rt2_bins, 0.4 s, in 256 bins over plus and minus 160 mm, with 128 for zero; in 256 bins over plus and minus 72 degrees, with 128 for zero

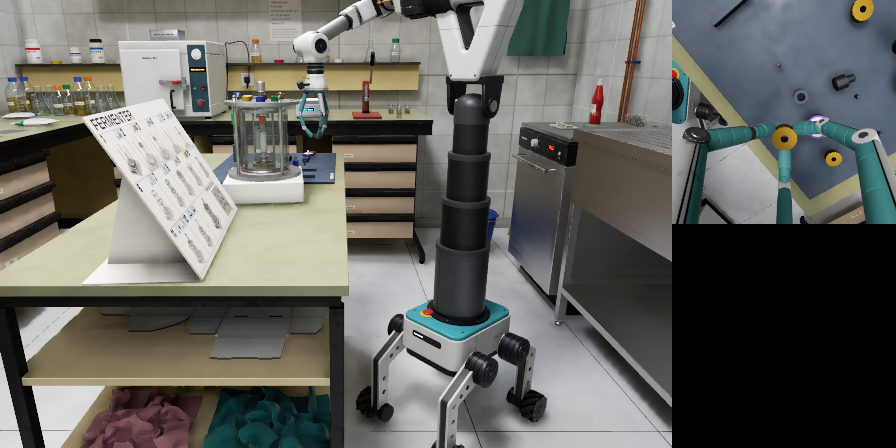R 154 -532 923, -1 0 -100, -27 -96 0, 22, tips 0 -17 199, 15 9 199, -15 9 199. Base. Camera 1223 870 1157, -61 -74 -30, -77 64 0

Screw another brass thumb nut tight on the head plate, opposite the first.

0 196 169 167 128 128 162 245 128 128 128 128 128 128 128 128 128 128 128 128
